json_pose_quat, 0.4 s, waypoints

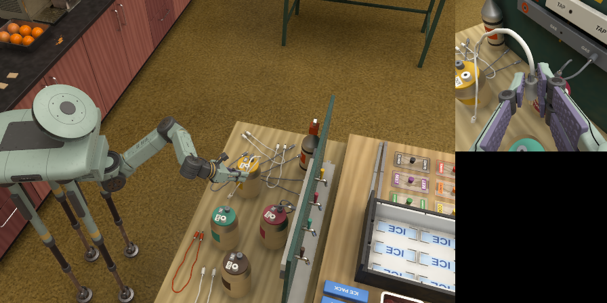R 821 -168 405, 79 25 -56, 39 -91 14, 16. Base. Camera 772 -1304 1822, 0 67 -75, 100 -4 -4
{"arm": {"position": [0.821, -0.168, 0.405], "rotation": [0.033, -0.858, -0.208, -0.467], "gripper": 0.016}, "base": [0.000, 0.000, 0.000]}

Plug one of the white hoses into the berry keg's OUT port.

{"arm": {"position": [0.898, -0.236, 0.338], "rotation": [0.094, -0.781, -0.142, -0.601], "gripper": 0.000}}
